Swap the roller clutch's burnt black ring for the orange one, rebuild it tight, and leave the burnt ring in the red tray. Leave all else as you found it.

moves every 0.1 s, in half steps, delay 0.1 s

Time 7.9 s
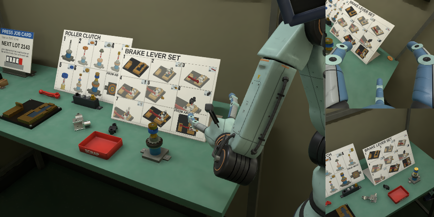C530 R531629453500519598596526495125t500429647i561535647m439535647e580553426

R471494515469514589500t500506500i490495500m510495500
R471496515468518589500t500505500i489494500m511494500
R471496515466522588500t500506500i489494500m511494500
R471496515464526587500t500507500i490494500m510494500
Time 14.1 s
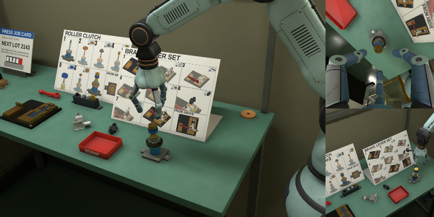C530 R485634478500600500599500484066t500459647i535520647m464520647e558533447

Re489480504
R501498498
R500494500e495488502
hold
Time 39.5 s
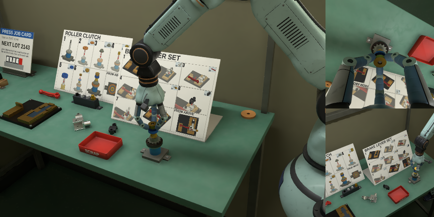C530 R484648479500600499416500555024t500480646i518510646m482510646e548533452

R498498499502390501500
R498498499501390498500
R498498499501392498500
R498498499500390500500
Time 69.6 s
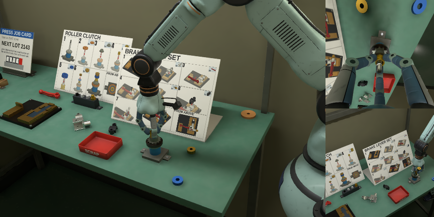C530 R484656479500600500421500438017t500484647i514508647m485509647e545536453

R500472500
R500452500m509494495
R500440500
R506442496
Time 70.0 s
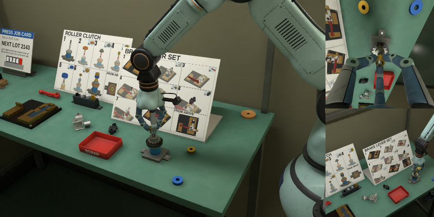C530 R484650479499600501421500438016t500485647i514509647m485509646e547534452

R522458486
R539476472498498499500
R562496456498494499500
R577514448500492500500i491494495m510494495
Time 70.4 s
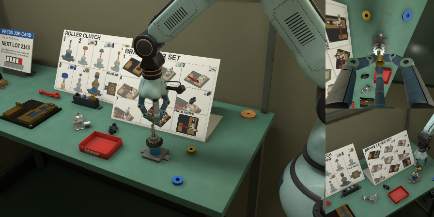C530 R488641475499600500422500438016t500485646i514509647m485508646e555528448

R578526446500494500500t500509496i490493494m511494494
R568544452499494497500m512493494
R546570468499494497500t500510495i489493493
R525590483500494500500t500508496i492495495m509495495
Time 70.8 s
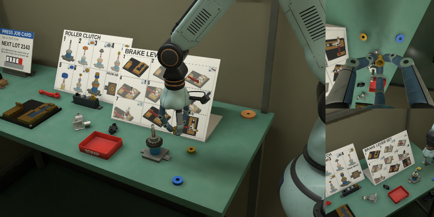C530 R505647464499600500425500434016t500485647i514508646m485508646e562522443

R510598492i491494495m510494495
R501588498498498499500t500509496i490493495m512493494
R500566500t500510495i488492493m513492493
R500542500t500511495i487492493
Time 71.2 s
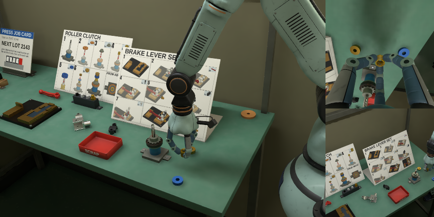C530 R508667461500600500427500432016t500485646i514508646m485509646e551530447

R503528499
R500520500
R500516500t500509496i489493495m512493494
R500512500502498501500t500507497i492495496m509494495
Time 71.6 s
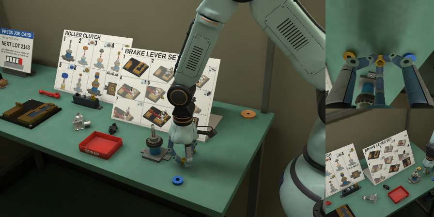C530 R508675461500600500427500432016t500485646i514508646m485509646e546535450

R500506500
R500502500500500500500
hold
hold
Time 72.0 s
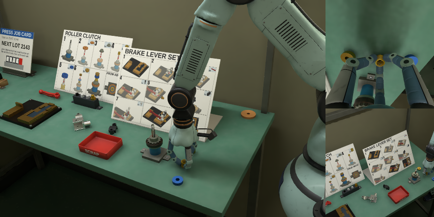C530 R508676462500600500428500431016t500485646i514508646m485508646e545535450

Rt500505498i495497497m506497497
Rt500501500i499499500m501499500
Rt500498500i501501500m498501500
Rt500496500i503502500m497502500
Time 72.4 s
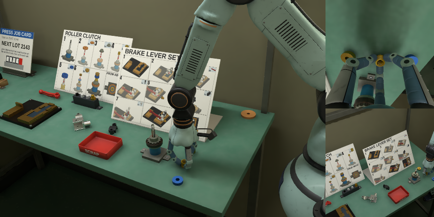C530 R508676462500600500428500431018t500484647i515509647m485509647e545535450

Rt500491500i507504500m493504500
Rt500485500i513507500m488507500
Rt500488500i509505500m491505500
hold
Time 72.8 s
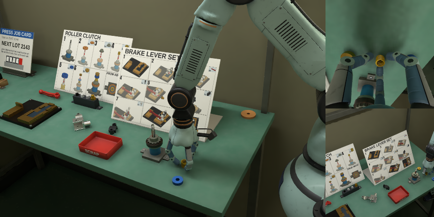C530 R508676462500600500428500431039t500473647i524514647m477514646e545535450

hold
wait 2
R500498500
R500488500
R500466500
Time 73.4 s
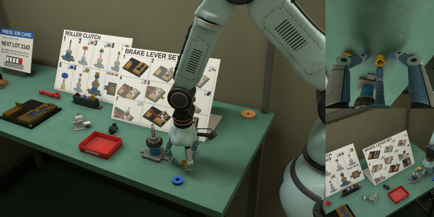C530 R508675462500600500428500431046t500468647i527515646m473516646e545535450

R500440500
R500416500
R499400502
R490396507500502500500
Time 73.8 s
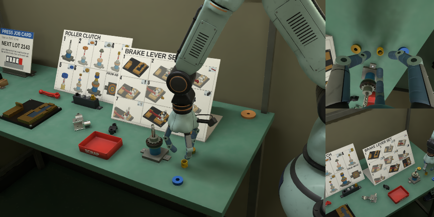C530 R508660462499600500428500431046t500468647i527515646m473516646e554528446

R474408519
R448430535498506499500
R428458550499510497500
R416484558501510498500
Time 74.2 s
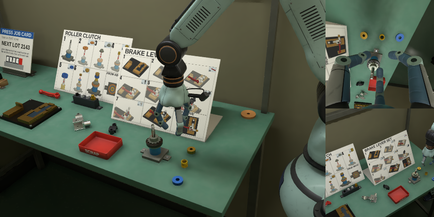C530 R500642467499600500425499434046t500468647i527515646m473516646e563522444

R420504553500510500500
R438522544500508500500
R461540528
R482566511501502503500
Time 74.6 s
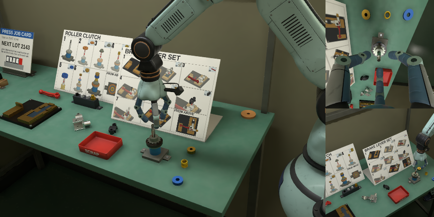C530 R485644478501600499421500439046t500468647i527515646m473516646e551530450

R497576503
R500566500
R500546500
hold
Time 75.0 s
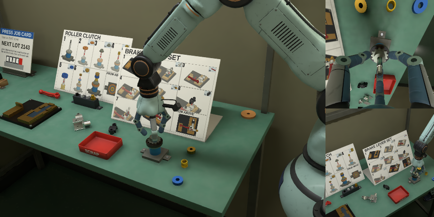C530 R484659479500600500421500439046t500468647i527515646m473516646e544538453

R502504501
hold
hold
Rt500505500i496498500m504498500
hold
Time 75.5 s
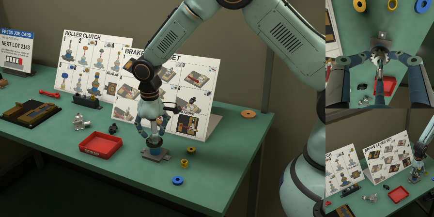C530 R484660479500600500421500439046t500469647i527515646m473516646e543539454

Rt500505500i496498500m504498500
Rt500505500i496497500m504497500
Rt500505500i496497500m504497500
Rt500505500i496498500
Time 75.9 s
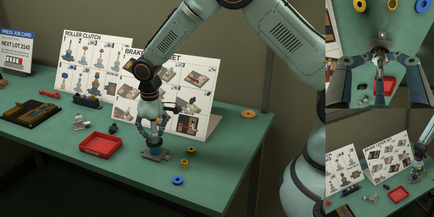C530 R484660479500600500421500439036t500474647i522513646m477513646e543539454

Rt500505500i496498500m504498500
Rt500505500i496498500m504498500
Rt500503500i499500500m504498500
Rt500502499i497498499m502499499
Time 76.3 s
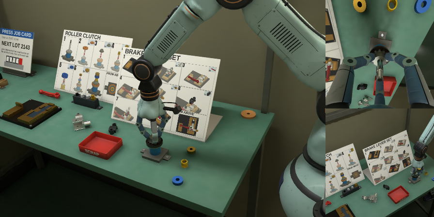C530 R484660479500600500421500439026t500480647i519511647m481511647e543539454

Rt500506497i492495496m507496496
Rt500509496i489493495m509494495
R498494499i490494495
R500476500
R500460500
R500448500
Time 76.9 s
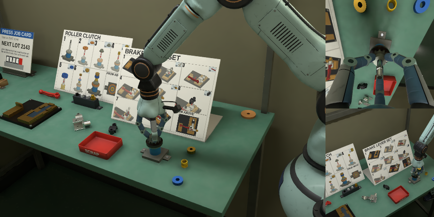C530 R484658479500600500421500439024t500481647i518511646m482510646e544538453

R500442500t500509496i490493495m510494495
R500440500t500510495i489492494m511493494
R501446494500498500500t500511495i487492493m513493494
R502462477500496500500
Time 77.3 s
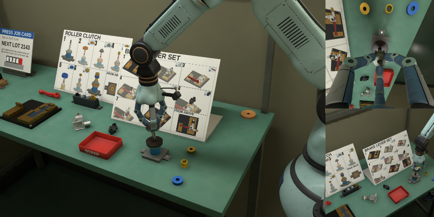C530 R484646479499600500421499439024t500481646i517510646m483510646e549532451

R503478455500492500500m512492494
R504496429501488498500
R507518415499484497500
R505540418498482499500
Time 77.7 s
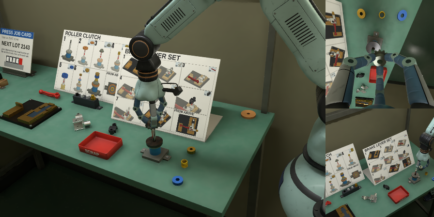C530 R485641469500600500424500435023t500481646i517511646m483510646e552528446

R504560434499484502500
R504578458500488500500
R502588481498492499500i488491494
R499590493498494499500
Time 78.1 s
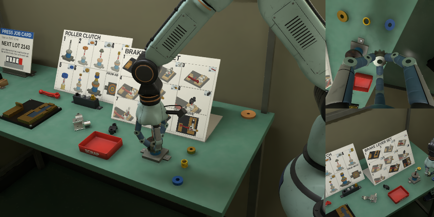C530 R486656454500600500433500426023t500481646i517511646m483510646e545533442

R500578500500494500500
R500556500
R502536501499498502500
R500522500
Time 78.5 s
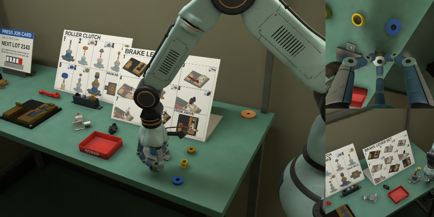C530 R485670454501600500436500423023t500481646i517510646m483510646e538539444

R500516500
R500516500
R500512500
R500506500
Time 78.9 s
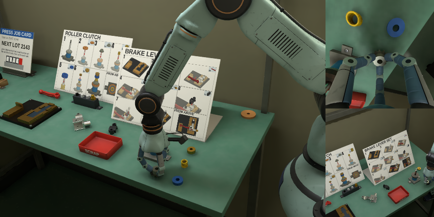C530 R486675454500600499436500423023t500481646i517510646m483510646e536542444

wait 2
Rt500507497i493494496m507495496
Rt500501500i499499500m501499500
Rt500498500i501501500m499501500
Rt500496500i503502500m497502500
Rt500491500i507504500m493504500
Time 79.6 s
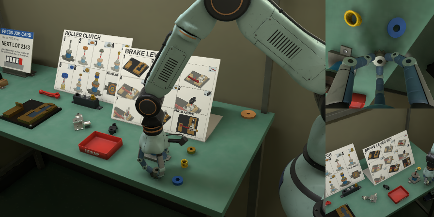C530 R485675454500600500436500423026t500480647i518511647m482511646e536542444

Rt500479500i518510500m481511500
Rt500478500i519510500m481511500
Rt500485500i514508500m486508500
hold
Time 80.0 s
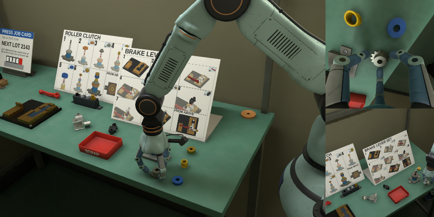C530 R485675454500600499436500423066t500458647i535520647m465521646e536542444

Rm498501500
R500498500
hold
R500488500
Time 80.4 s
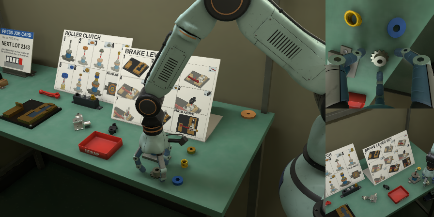C530 R485675454500600499436500423073t500456647i539523647m462523646e536542444

R500466500
R500440500
R500418500
R500402504
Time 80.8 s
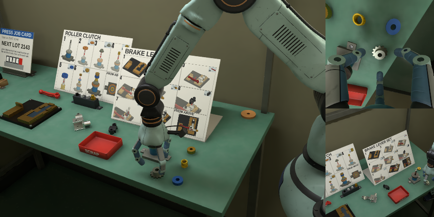C530 R485663454500600500436499423073t500455647i539523647m462523646e543535443

R500398513500504500500
R498406532501508498500
R496432560501516498500
R493462583500520500500
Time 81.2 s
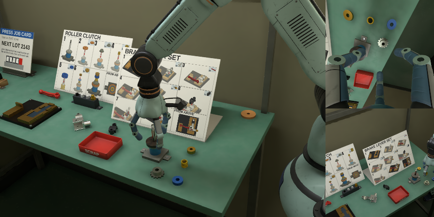C530 R485644459500600500433500426073t500455647i539523647m462523646e551528442

R491486591500522500500
R493512581501520498500
R496542551501514498500
R498564523
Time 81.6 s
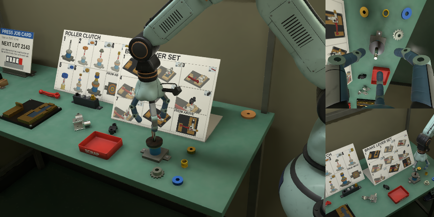C530 R484644477500600500422500437073t500455647i539523647m462523646e551531449

R497580505
R500580500
R500566500
R500542500
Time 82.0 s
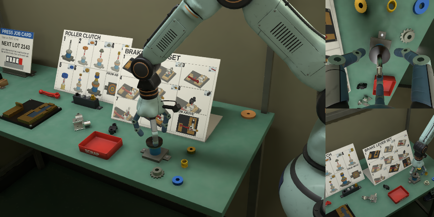C530 R484660479501600500421500438073t500455647i539523647m462523646e543538453

R501520498
hold
R500500500
hold
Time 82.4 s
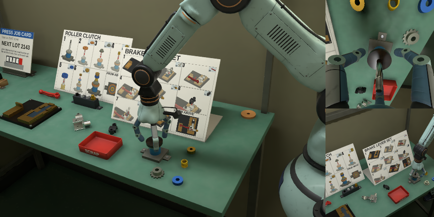C530 R484664479500600500421500438073t500455647i539523647m462523646e541541454

Rt500505500i496497500m504497500
hold
Rt500506500i496497500
Rt500506500i495498500m504498500
Rt500506500i495498500m504498500
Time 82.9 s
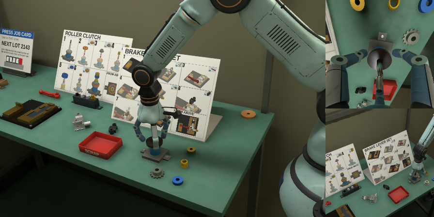C530 R484664479500600500421500438064t500461647i535520647m465520646e541541454

Rt500506500i495498500m504498500
Rt500506500i495497500m504498500
Rt500506500i496497500m504498500
Rt500501499i500499500m504498500
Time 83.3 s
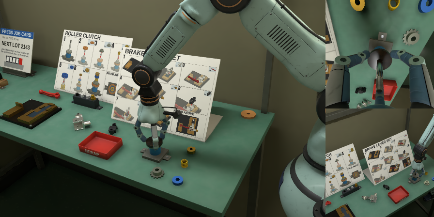C530 R484664479500600500421500438053t500467647i530518647m469518646e541541454

R500500500t500504499i497498499m502499500
Rt500508497i491495497m507495498
Rt500513496i486492495m512493496
R500492500t500514496i485491495m514491495
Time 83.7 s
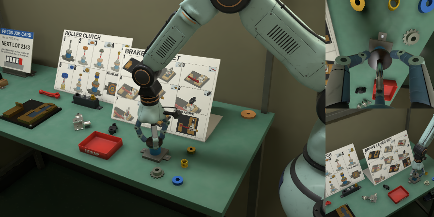C530 R484664479500600500421500438051t500468647i529518647m470517647e541541454

R500472500t500513496
R500454500
R500442500i487490495
R500436500
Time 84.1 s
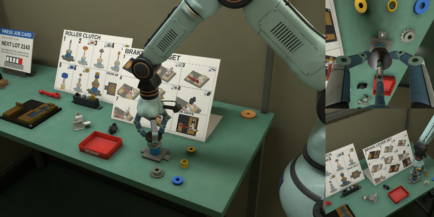C530 R484657479500600500421500438050t500469647i528518646m471517646e544538453

R500432500
R493440501500500500500
R478456505501496503500
R456474510501490503500
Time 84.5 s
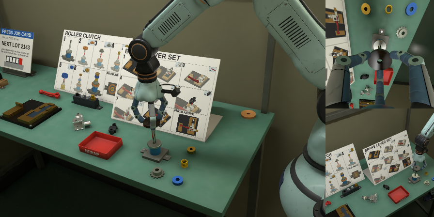C530 R483644479500600500421500438050t500469647i529518646m471517646e549532451

R431492516503484503500
R413502521504480506500
R408506523503480508500
R408506523503480508500
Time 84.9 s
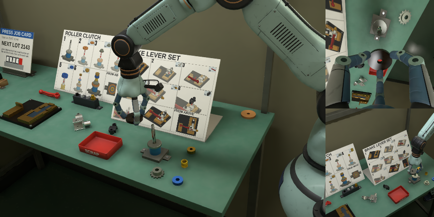C530 R464642484495600502431498427050t500469647i529518646m471517646e540541453

R408508523504480506500
R406508522506480507500
R408512523505478509500
R415522522506480507500
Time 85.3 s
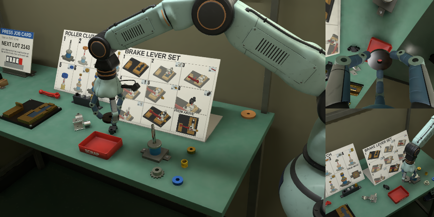C530 R444643489491600504444498417050t500469647i529518646m471517646e528558456

R430542518504484506500
R448554511503490503500
R472548507501496503500
R490534502501498503500
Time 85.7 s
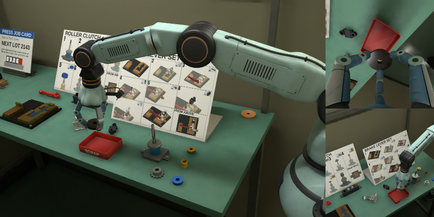C530 R433653492489599504451498413050t500469647i529518646m471517646e520578458

R499516502
hold
R500502500
hold
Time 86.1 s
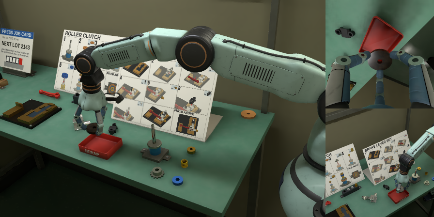C530 R432655492488599505451498413050t500469647i529518646m471517646e520578458

R500500500
hold
R500506500
R499522502t500512496i488489495m513490495
R499540502
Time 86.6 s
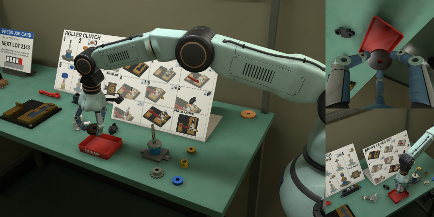C530 R432657492488599505451498413050t500469647i529518646m471517646e520578458

R498554504
R499558502
R499552502
R500540500
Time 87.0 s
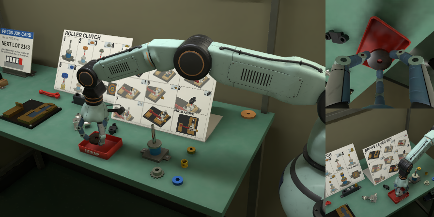C530 R432668492488599505451498413050t500468647i529517646m471517646e518584459

R500526500
R500516500
R500514500
R500512500
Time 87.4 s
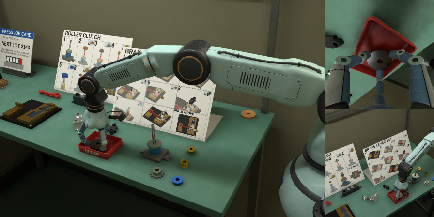C530 R432674492488599505451498413050t500468647i529517646m471517646e518588459

R500506500
hold
hold
R500500500501498498500t500508498i492494498m507494498
Rt500501500i499499500m501499500
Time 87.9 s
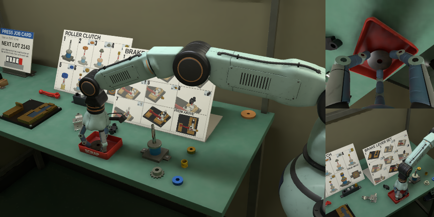C530 R432675492488599505451498413050t500468647i529517646m471517646e518589459

R500500500500500500500t500498500i502501500m499501500
Rt500496500i503502500m497502500
Rt500492500i506504500m494504500
Rt500492499i507504500m493503500
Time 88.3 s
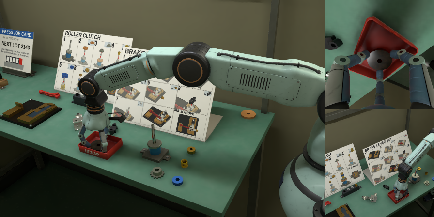C530 R432675492488599505452499412054t500465647i531518647m470518647e518589459

Rt500495500i507504500m496502500
Rt500499500i506503500
Rt500501500
R500500500i503502500
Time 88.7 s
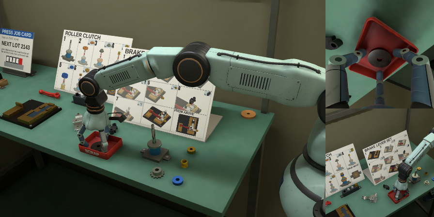C530 R432675492488599505452499412068t500458647i537522646m464521647e518589459

R500490500
R500468500
R501440498i497498500
R503416499501502503500
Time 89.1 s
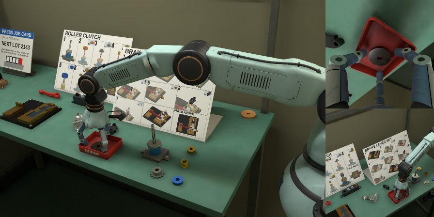C530 R432672492488599505452499412069t500459647i539523646m464521647e518587459

R512402499502502505500
R525396498503504508500i498499500
R541404497503508508500
R562418494504512511500
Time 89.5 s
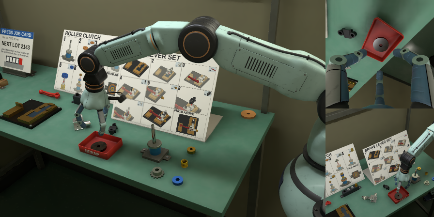C530 R435652492484599507450498413067t500459647i536521646m464521647e523568457

R581438491504514515500
R597462490505518518500
R606478490505520518500
R609488489503520517500
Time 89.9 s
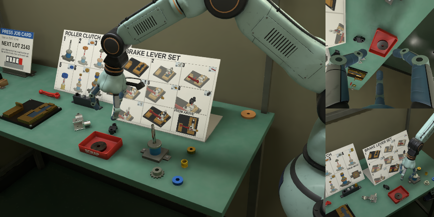C530 R451637491474596513441495419066t500459647i536521646m464521647e541540453

R610494487500520515500
R610496487499520513500
R609498489496520509500
R607500488493520506500
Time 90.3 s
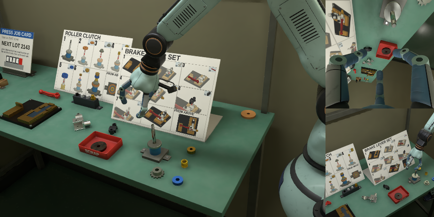C530 R475635488464591519431487429066t500459647i536521646m464521647e560524448

R604504489491522500500
R604508489488524497500
R604510489485524493500
R603512488484524488500
